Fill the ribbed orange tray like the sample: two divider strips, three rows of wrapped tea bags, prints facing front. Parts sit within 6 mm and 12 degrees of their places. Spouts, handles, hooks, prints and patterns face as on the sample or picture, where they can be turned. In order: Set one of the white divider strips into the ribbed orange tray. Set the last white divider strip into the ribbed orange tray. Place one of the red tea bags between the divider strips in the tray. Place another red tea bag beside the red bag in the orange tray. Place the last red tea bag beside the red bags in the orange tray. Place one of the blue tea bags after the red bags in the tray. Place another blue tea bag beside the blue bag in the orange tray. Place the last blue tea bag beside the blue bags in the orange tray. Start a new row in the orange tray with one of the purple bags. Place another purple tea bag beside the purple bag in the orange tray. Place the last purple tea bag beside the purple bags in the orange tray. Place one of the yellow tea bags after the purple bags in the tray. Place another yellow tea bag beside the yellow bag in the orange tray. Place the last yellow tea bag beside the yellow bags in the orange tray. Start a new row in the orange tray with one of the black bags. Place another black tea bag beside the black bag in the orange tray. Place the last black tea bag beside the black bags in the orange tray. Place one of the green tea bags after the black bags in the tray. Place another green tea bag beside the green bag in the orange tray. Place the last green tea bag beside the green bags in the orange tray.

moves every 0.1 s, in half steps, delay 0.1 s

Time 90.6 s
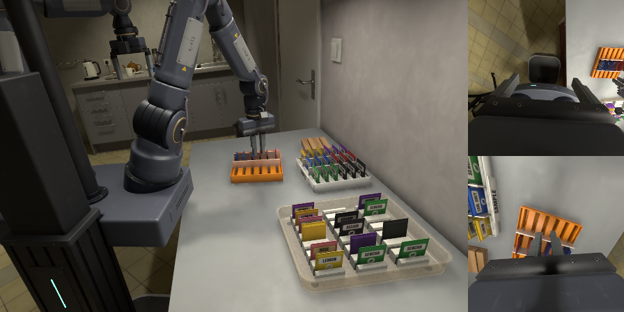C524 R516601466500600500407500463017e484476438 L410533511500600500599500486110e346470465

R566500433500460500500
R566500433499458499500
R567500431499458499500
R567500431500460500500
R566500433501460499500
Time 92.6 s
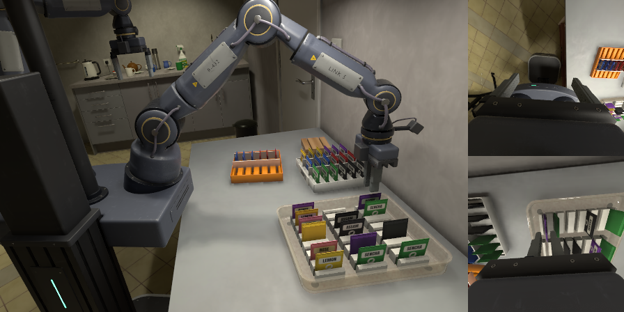C524 R578602404500600500508500400017e515500422 L410533511500600500599500486110e346470465

R499502499
R499522499
R497544500501502499497
R497544503
R497530503500500500500
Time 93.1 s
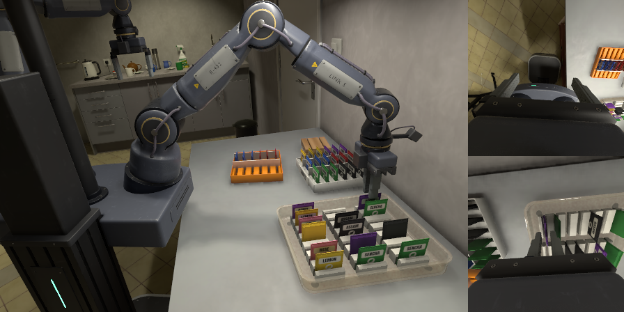C524 R578610404500600500507500400016e517503422 L410533511500600500599500486110e346470465

R497514503
hold
hold
R499498499500500500497
hold
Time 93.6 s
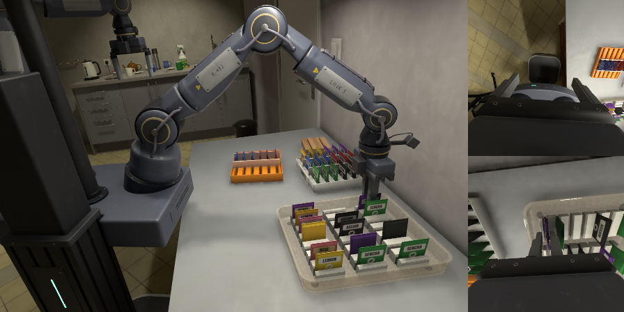C524 R578612405500600500507500400011e518504422 L410533511500600500599500486110e346470465

R499498499500500500497
hold
R497498497500500500497
hold
hold
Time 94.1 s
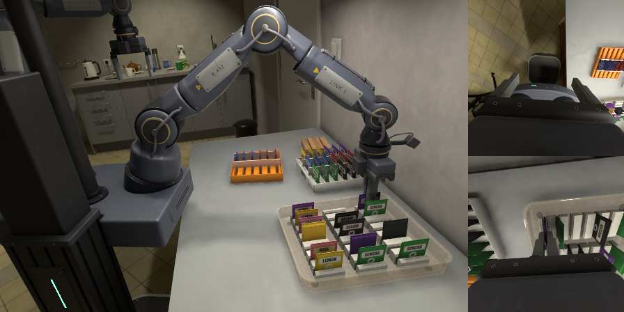C524 R578612405500600500507500400004e518504422 L410533511500600500599500486110e346470465

hold
R499466499
R497430500501500499507
R495404506501502499500
R489402515500508500500
